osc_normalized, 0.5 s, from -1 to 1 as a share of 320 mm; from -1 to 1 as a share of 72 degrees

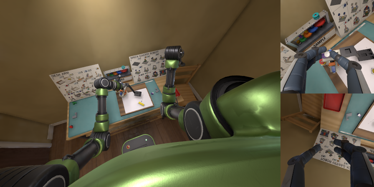R 557 -453 364, 34 -19 -92, -24 93 -28, 34, tips 0 -26 145, 12 25 147, -12 25 146. L 616 -21 225, 66 -28 -69, -62 -72 -31, 12, tips 0 14 145, 12 -10 144, -12 -19 147. Base. Camera 97 -23 890, 47 -16 -87, -33 -94 0

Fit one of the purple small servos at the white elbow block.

[0.000, 0.000, 0.000, 0.000, 0.000, 0.000, 0.47, 0.000, 0.000, 0.000, 0.000, 0.000, 0.000, 0.000, 0.000, 0.000, -0.001, 0.003, -0.015, 0.000, 0.000, 0.000, 1.00, 0.000, -0.002, -0.001, 0.000, 0.005, 0.000, 0.000, 0.000, 0.000, 0.000, 0.000, 0.000]
